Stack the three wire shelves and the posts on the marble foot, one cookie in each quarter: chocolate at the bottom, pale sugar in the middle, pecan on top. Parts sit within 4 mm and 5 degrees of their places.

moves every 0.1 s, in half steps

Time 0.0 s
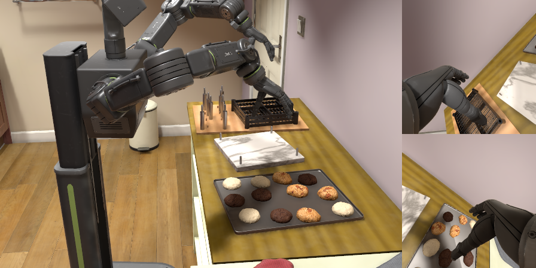C523 R549613551500600500600500495081t513490603i518589604m503590605r489590602l476588586e479565491 L550596648500600500400500505080t513510603i518411604m503410605r489410602l476412586e473561703

R498498500 L498498500
B499497505
B496490516
B493485525
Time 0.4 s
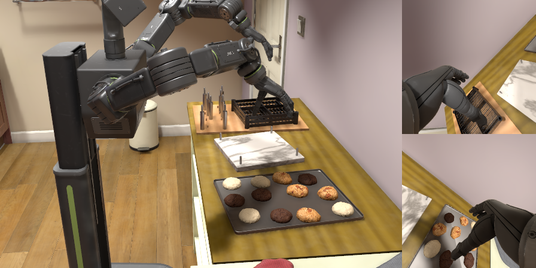C523 R549614553500600500600500498081t513490603i518589604m503590605r489590602l476588586e481565490 L548597650500600500400500502080t513510603i518411604m503410605r489410602l476412586e470561702

B494486522
hold
hold
hold
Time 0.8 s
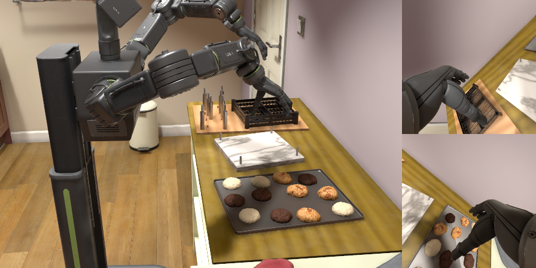C523 R549613553500600500600500500081t513490603i518589604m503590605r489590602l476588586e483565489 L545596650500600500400500499080t513510603i518411604m503410605r489410602l476412586e464561701

hold
L494498501
hold
hold
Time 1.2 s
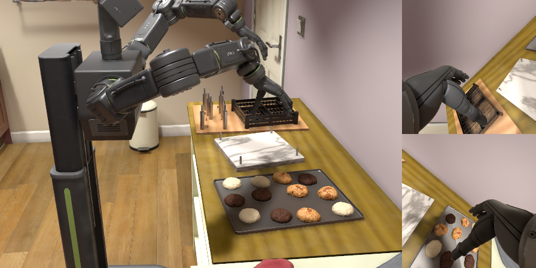C523 R548613553500600500600500500081t513490603i518589604m503590605r489590602l476588586e483565490 L544596651500600500400500499080t513510603i518411604m503410605r489410602l476412586e464561701

hold
hold
hold
hold
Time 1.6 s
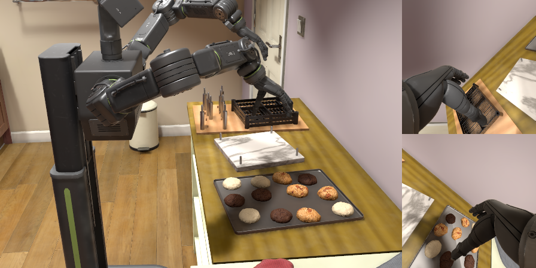C523 R549613554500600500600500500081t513490603i518589604m503590605r489590602l476588586e483565490 L545597651500600500400500499080t513510603i518411604m503410605r489410602l476412586e464561701

hold
hold
hold
Lr500504501
Li501500500m501500500r500524499l501513505
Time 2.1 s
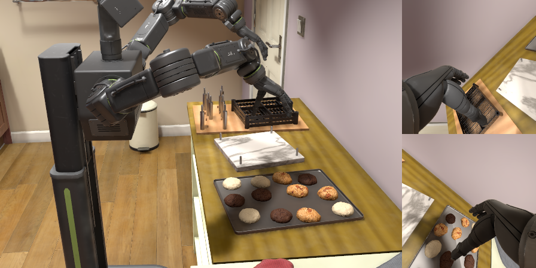C523 R549613553500600500600500500081t513490603i518589604m503590605r489590602l476588586e483565490 L545596651500600500400500499080t513510603i518411604m503410605r489412603l476412586e464561701

Li502500500r501551481l504539502
Lm502500500r502550460l506553481
Lr503529456l505540461
Ll503517465
